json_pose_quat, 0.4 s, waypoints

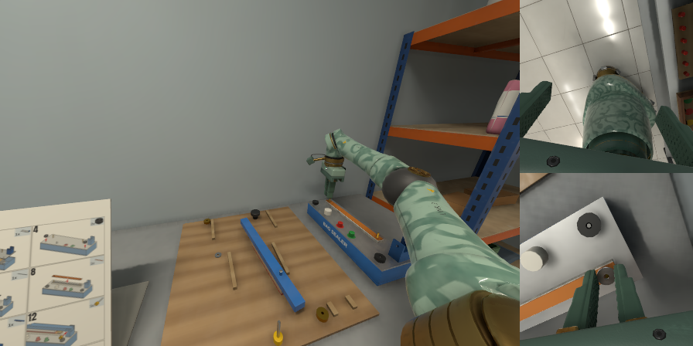R 460 -706 102, 0 0 -100, 71 -70 0, 18. L 330 350 63, -7 -1 -100, 49 -87 -3, 110. Base. Head -46 20. Camera 223 -67 421, 65 -67 -35, -72 -70 0
{"right": {"position": [0.460, -0.706, 0.102], "rotation": [0.001, -0.923, -0.385, -0.003], "gripper": 0.018}, "left": {"position": [0.330, 0.350, 0.063], "rotation": [0.006, -0.966, -0.255, 0.035], "gripper": 0.110}, "base": [0.000, 0.000, 0.000], "head": [-0.800, 0.355]}

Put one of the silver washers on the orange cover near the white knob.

{"right": {"position": [0.454, -0.712, 0.098], "gripper": 0.013}}
